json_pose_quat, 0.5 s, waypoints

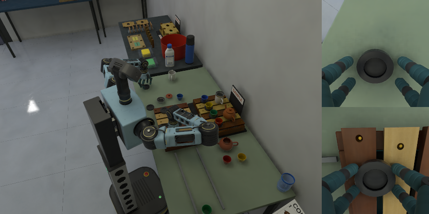R 292 -89 913, 0 0 -100, 31 95 0, 46, tips 19 -32 131, 19 31 131, -19 33 131, -19 -32 131. L 412 537 867, 0 0 -100, 94 34 0, 63, tips 19 40 131, 19 -40 131, -19 -39 131, -19 39 131. Base. Camera -203 -870 2072, 34 63 -70, 86 -51 -4
{"right": {"position": [0.292, -0.089, 0.913], "rotation": [0.000, 0.155, 0.988, 0.000], "gripper": 0.046, "thumb": [0.019, -0.032, 0.131], "index": [0.019, 0.031, 0.131], "middle": [-0.019, 0.033, 0.131], "ring": [-0.019, -0.032, 0.131]}, "left": {"position": [0.412, 0.537, 0.867], "rotation": [0.002, 0.576, 0.817, 0.000], "gripper": 0.063, "thumb": [0.019, 0.040, 0.131], "index": [0.019, -0.040, 0.131], "middle": [-0.019, -0.039, 0.131], "ring": [-0.019, 0.039, 0.131]}, "base": [0.000, 0.000, 0.000]}

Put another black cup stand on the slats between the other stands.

{"right": {"position": [0.292, -0.089, 0.912], "gripper": 0.044, "thumb": [0.019, -0.031, 0.131], "index": [0.019, 0.029, 0.130], "middle": [-0.019, 0.028, 0.130], "ring": [-0.019, -0.029, 0.130]}, "left": {"position": [0.412, 0.536, 0.853], "rotation": [0.002, 0.576, 0.817, 0.001], "gripper": 0.064, "thumb": [0.019, 0.037, 0.131], "index": [0.019, -0.038, 0.131], "middle": [-0.019, -0.037, 0.131], "ring": [-0.019, 0.037, 0.131]}}
